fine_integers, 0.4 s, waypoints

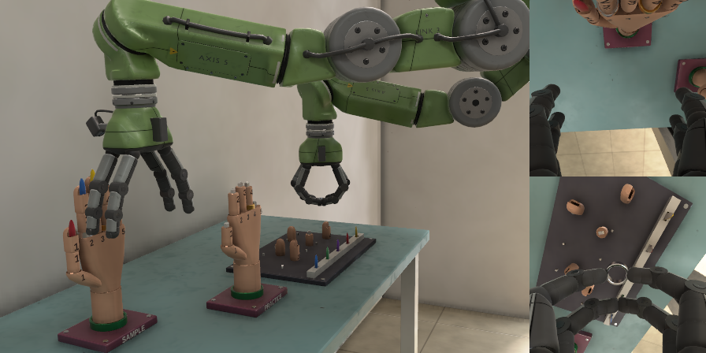R 418 -80 916, 1 -1 -100, -86 -51 0, 19, tips 18 -18 131, 18 17 131, -18 6 130, -18 -6 130. L 424 448 1007, 0 0 -100, 0 -100 0, 126, tips 18 74 147, 18 -74 147, -18 -74 147, -18 74 147. Base. Camera -144 1014 1185, 53 -83 -16, -84 -54 -3
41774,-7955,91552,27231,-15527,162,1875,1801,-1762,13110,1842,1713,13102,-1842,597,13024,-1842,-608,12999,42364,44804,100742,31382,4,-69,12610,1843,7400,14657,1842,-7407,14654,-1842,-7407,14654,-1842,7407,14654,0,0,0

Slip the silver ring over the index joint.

42198,7103,98380,25579,-18268,97,372,1808,-1389,12856,1842,1108,12768,-1842,152,12815,-1842,-162,12767,42380,44828,100725,31375,5,-59,12610,1842,7401,14657,1842,-7409,14653,-1842,-7409,14653,-1842,7408,14653,-7,11,2
